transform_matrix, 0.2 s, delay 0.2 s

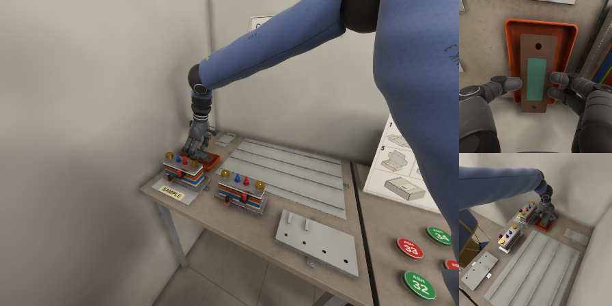R 754 232 42, 5 18 -98, -94 33 2, 47, tips 0 -35 159, 15 34 160, -15 34 160. Base. Head 7 34. Camera 144 9 471, 82 10 -56, 12 -99 0
matrix: -0.326 -0.944 0.047 0.754 -0.927 0.329 0.180 0.232 -0.185 0.015 -0.983 0.042; gripper: 0.047; thumb: 0.000 -0.035 0.159; index: 0.015 0.034 0.160; middle: -0.015 0.034 0.160
base: 0.000 0.000 0.000
head: 0.117 0.594

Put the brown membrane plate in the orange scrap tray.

matrix: -0.323 -0.945 0.059 0.753 -0.918 0.328 0.225 0.231 -0.232 0.018 -0.973 0.025; gripper: 0.032; thumb: 0.000 -0.028 0.156; index: 0.015 0.029 0.158; middle: -0.015 0.029 0.159
